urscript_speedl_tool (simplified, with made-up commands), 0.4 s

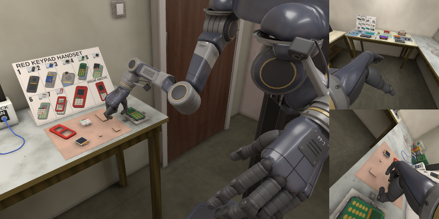R -219 539 891, -14 98 11, -72 -2 -70, 26, tips 16 18 107, 16 76 108, 6 43 72, -10 41 62, -22 40 56. L 92 265 258, -64 72 27, 44 5 90, 96, tips 15 12 123, 21 -106 124, 4 -106 125, -13 -107 122, -28 -104 102. Base. Camera 1401, -1 49 87, 100 1 0

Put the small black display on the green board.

right: speedl(in_tool([0.004, 0.242, 0.005, -0.05, -0.49, -0.24]), a=5)
right: rq_move(183)
right: set_thumb([0.000, 0.000, 0.000])
right: set_index([0.000, 0.000, 0.000])
right: set_middle([0.000, 0.002, 0.003])
right: set_ring([0.000, 0.000, 0.007])
right: set_little([0.000, 0.000, 0.003])
left: speedl(in_tool([0.000, 0.000, 0.000, 0.00, 0.00, 0.00]), a=5)
left: rq_move(0)
left: set_thumb([0.000, 0.000, 0.000])
left: set_index([0.000, 0.000, 0.000])
left: set_middle([0.000, 0.000, 0.000])
left: set_ring([0.000, 0.000, 0.000])
left: set_little([0.000, 0.000, 0.000])
set_base([0.000, 0.000, 0.000])
